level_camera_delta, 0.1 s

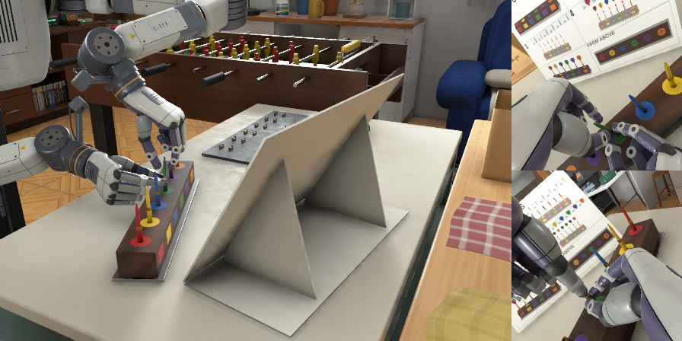R -180 374 824, 94 28 18, 18 0 -98, 0, tips 15 37 124, 16 54 125, 6 45 65, -10 42 57, -22 41 52. L -170 340 828, 2 100 -1, -97 2 23, 4, tips 15 -33 125, 16 -60 125, 7 -43 74, -10 -40 66, -21 -39 60. Base. Camera 448, 0 40 92, 100 0 0

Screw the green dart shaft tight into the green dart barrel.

R500500500500500500501t501506498i500495498m500499500r500499500l501499501 L500500500500500500496t499494500i500504500m500500499r500500500l500500500 B500500500
